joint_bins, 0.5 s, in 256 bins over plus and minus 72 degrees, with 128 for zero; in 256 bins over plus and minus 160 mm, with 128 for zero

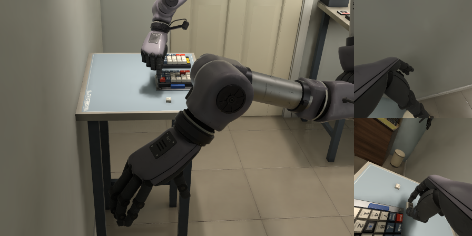R joints -41 47 109 75 -39 -62, 220 -382 66, 0 0 -100, 58 81 0, 4, tips 14 32 124, 21 57 125, 5 44 63, -12 42 56, -28 39 52. L joints 1 25 109 21 -71 8, 487 386 214, 0 0 -100, -100 0 0, 96, tips 15 12 123, 26 -105 124, 5 -106 125, -16 -106 122, -40 -102 103. Torso joints 627. Base. Camera 656 912 700, -32 -80 -51, -94 35 4

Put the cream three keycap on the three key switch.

100 147 123 176 155 85 0 128 128 128 128 128 128 128 128 128 128 128 128 128 129 127 128 128 128 128 128 128 255 128 128 128 128 128 128 128 128 128 128 128 128 128 128 128 128 128 128 128
